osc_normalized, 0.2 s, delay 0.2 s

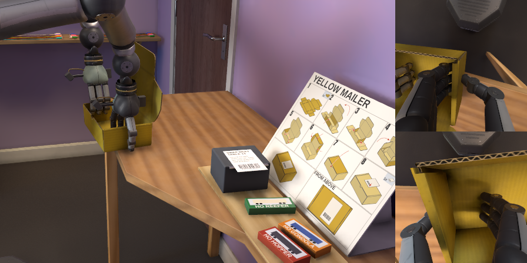R 480 -103 840, 0 4 -100, -12 99 4, 75, tips 0 -47 145, 23 45 147, 0 47 147, -23 45 147. L 421 89 870, 2 -19 -98, -14 97 -19, 3, tips 0 8 140, 23 -14 147, 0 -13 146, -23 -13 146. Base. Camera 258 -1339 1386, 31 87 -38, 95 -32 5

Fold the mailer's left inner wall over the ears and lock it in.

[0.000, 0.000, 0.000, 0.000, 0.000, 0.000, 0.04, 0.000, 0.000, 0.000, 0.000, 0.000, 0.000, 0.000, -0.006, -0.002, 0.000, 0.007, -0.005, 0.000, 0.002, -0.020, 0.126, 0.017, -0.003, 1.00, 0.000, 0.024, 0.018, 0.000, -0.007, 0.000, 0.000, -0.007, 0.005, 0.000, -0.007, 0.004, 0.000, 0.000, 0.000]
